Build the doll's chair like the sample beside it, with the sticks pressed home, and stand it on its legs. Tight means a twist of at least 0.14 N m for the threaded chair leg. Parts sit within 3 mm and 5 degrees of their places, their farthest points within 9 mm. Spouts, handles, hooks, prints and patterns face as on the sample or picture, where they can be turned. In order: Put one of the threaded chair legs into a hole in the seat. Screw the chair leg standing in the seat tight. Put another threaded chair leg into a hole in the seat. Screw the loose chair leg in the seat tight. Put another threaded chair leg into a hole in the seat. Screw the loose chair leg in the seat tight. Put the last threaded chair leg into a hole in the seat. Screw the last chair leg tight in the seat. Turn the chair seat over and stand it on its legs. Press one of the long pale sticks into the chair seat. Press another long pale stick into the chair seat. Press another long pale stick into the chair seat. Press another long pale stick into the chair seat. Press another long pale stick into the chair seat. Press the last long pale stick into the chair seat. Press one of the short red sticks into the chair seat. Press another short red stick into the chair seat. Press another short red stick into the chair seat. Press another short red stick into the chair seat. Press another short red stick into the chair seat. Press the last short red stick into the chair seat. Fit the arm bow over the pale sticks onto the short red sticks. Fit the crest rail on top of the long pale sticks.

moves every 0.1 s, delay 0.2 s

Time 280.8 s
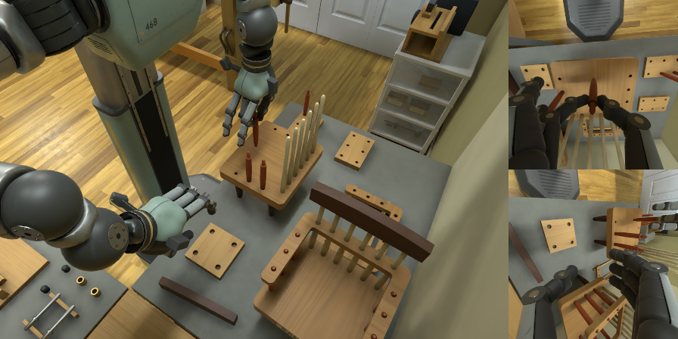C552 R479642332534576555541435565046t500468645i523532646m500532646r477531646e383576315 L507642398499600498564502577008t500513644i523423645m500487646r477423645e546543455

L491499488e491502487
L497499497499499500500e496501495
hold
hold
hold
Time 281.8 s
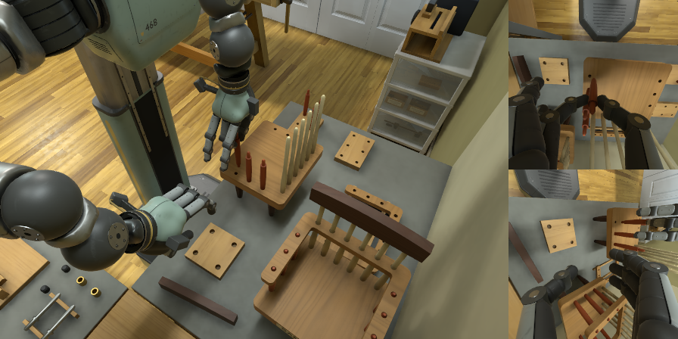C552 R479642332534576555541435565046t500468645i523532646m500532646r477531646e383576315 L498642384499600498556502583008t500513644i523423645m500487646r477423645e537545442

L498509501
L500511502
L501510501
L500506501
hold
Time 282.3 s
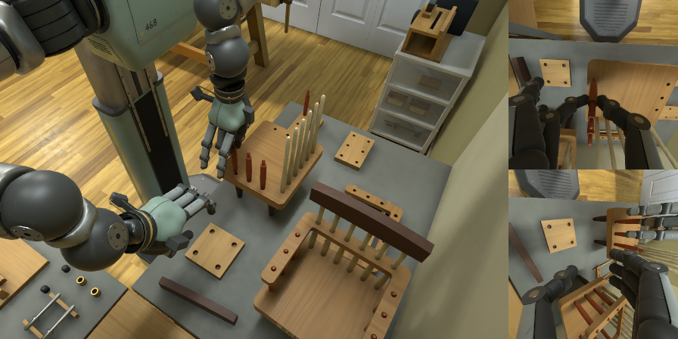C552 R479642332534576555541435565046t500468645i523532646m500532646r477531646e383576315 L496646381500600498556502583008t500513644i523423645m500487646r477423645e536548439

L499499502
hold
hold
hold
hold
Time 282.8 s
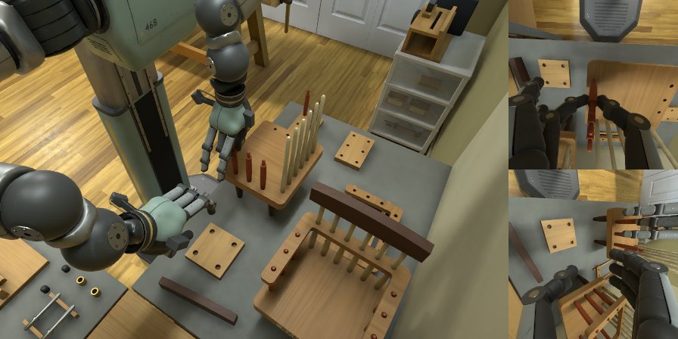C552 R479642332534576555541435565046t500468645i523532646m500532646r477531646e383576315 L496648381499600498556502583008t500513644i523423645m500487646r477423645e537549439

L500500501t500493497m500511496
L500501501t500501500m500501500
L500503502m500499500
L500504502
L499506502t500501500
L499508502m500499500
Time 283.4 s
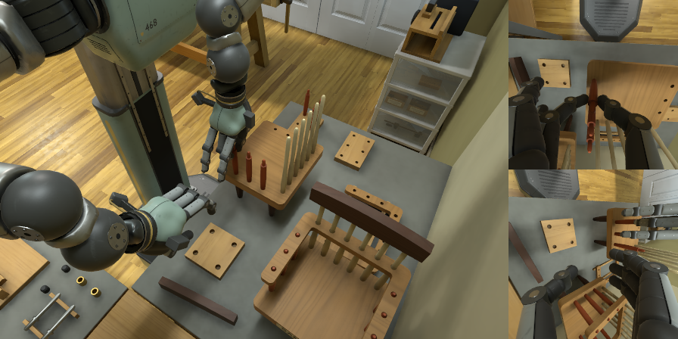C552 R479642332534576555541435565046t500468645i523532646m500532646r477531646e383576315 L496649381499600498556502583011t500515645i523423645m500486646r477423645e537549439

L499513502501500500500t500506500i500498499m500495500r500498499
L498519502502500500500t500508500i500488493m500492500r500487493
L497524503i500486492m500495500r500483491e495513490
L496526504t500504500i500482489r500484490
L496523504i500486491r500488491
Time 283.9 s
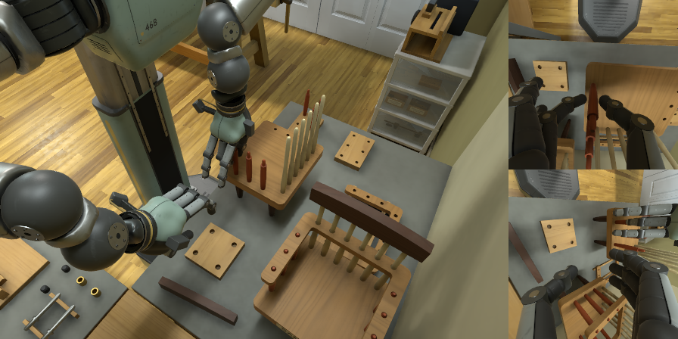C552 R479642332534576555541435565046t500468645i523532646m500532646r477531646e383576315 L496655382499600499556501583020t500519645i523419643m500481646r477419643e536554436

L497520504i500490493r500493494
L499516502i500495496r500492493
L499513502i500498498
L499515503i500499499r500496496
L500516503i500498498r500496496
